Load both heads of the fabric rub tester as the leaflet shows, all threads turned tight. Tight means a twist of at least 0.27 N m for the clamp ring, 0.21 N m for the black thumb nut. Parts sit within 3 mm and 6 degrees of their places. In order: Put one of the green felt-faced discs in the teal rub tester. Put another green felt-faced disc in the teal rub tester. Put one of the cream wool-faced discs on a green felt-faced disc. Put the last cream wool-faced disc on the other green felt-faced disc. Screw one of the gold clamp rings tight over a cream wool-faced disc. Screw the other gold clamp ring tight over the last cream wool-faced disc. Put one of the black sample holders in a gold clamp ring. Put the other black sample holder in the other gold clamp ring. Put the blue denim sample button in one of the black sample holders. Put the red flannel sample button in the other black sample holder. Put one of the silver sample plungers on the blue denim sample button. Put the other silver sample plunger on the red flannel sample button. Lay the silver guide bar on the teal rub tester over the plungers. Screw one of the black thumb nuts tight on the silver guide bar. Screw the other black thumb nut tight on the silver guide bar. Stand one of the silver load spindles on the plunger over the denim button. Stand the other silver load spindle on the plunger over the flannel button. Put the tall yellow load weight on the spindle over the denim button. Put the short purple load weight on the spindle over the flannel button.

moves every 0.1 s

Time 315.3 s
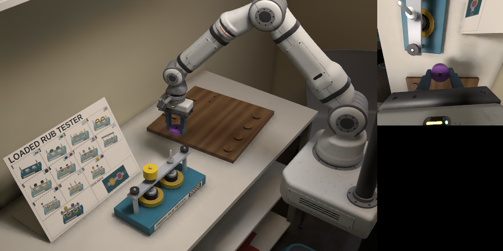C535 R491758605500600500410500543042e557638588

R496474450499508500500
R496474450500508500500
R495475450500508500500
R495475450500507500500
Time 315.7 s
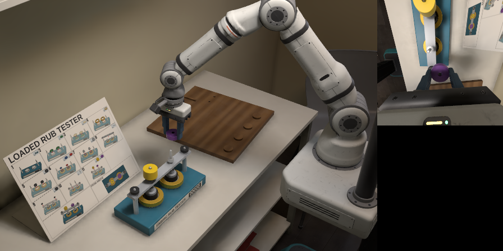C535 R489748584500600501416500554042e561633577

R496478454499507500500
R497492468499505500500
R498507483
R499510495
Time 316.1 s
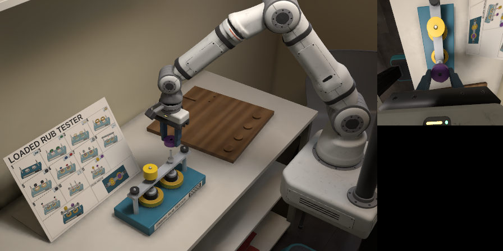C535 R488746573500600500419500558042e562631570

hold
R501499500
hold
hold
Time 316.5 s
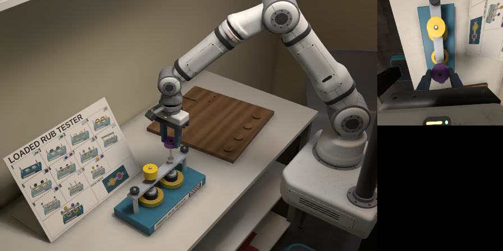C535 R488746573500600500419500558042e562632570

hold
R500507499500501500504
R499514499
R499515499500500500500
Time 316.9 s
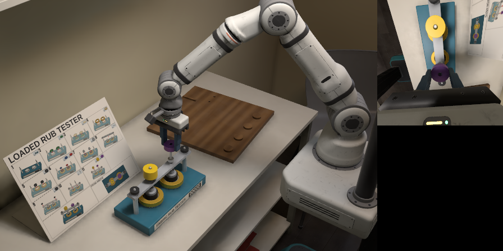C535 R488750572500600500419500559042e560633570

R500512500
R501516500
R500522500
R500520500
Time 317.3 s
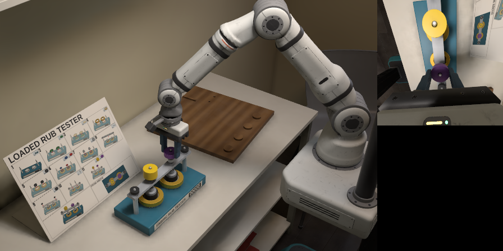C535 R488758572500600500419500559042e557636570

R501513501
R501505501
R500503500
hold
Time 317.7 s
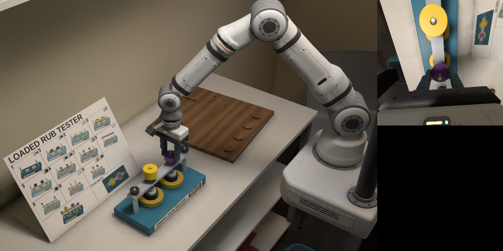C535 R488760572500600500419500559042e555638570

hold
hold
R500500500500500500512
hold
hold
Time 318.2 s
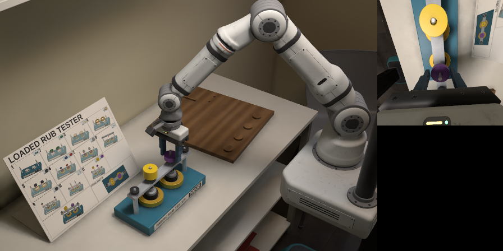C535 R488761572500600500419500559054e555638570

hold
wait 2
R501493500
R500486500500500500513
R500477500
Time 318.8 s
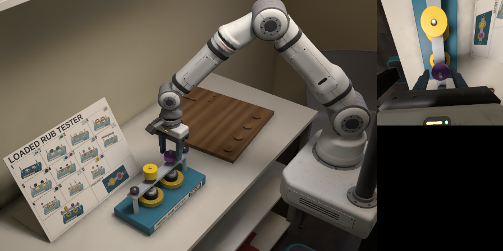C535 R488759572500600500419500559054e556637570

R502472499500500500536
R508468494
R518468487500500500531
R529477479
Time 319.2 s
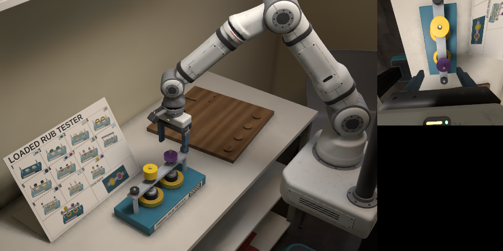C535 R491746570500600500419500558086e564630569

R536488474500500500521
R537495473
R533497475500500499506
R525497481
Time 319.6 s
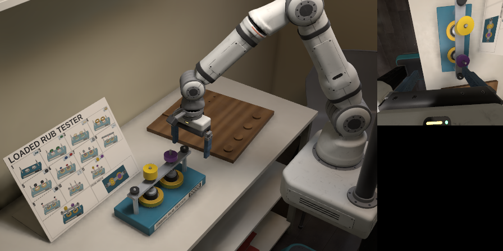C535 R506742560500600500419499559110e576623565

R517498488
R508499494
hold
hold
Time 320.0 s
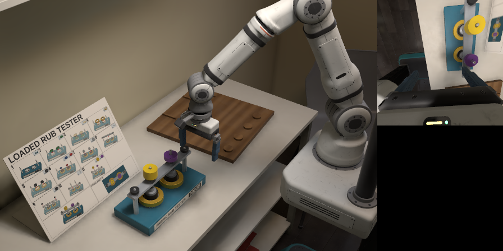C535 R510742556500600500419500558110e579621564

hold
hold
hold
hold
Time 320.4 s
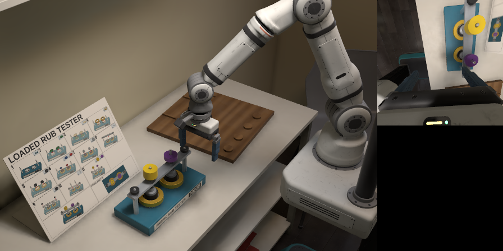C535 R510742556500600500419500558110e579622564

hold
hold
hold
hold
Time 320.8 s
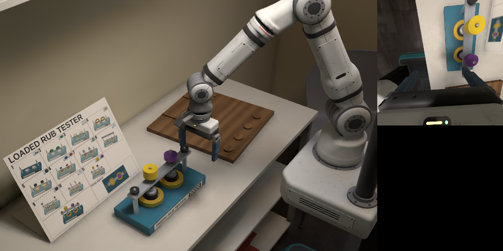C535 R510742556500600500419500558110e579622564

done
